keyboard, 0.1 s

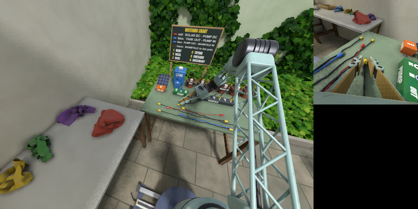R 253 736 730, -82 56 -12, -13 1 99, 26. Base. Camera 782, 0 73 69, 100 0 0

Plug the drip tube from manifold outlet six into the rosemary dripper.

> a1 f5
